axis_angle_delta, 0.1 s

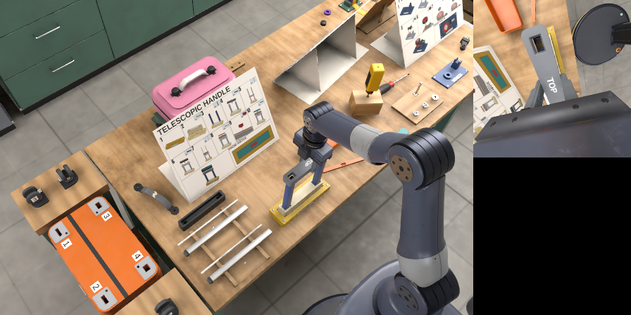R 512 -74 1056, 0 0 -100, -100 -2 0, 35. Base. Camera 94 544 2189, 42 -35 -84, -64 -77 0

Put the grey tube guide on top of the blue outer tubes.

position: -0.1 0.0 -0.8; gripper: 0.0
base: 0.0 0.0 0.0
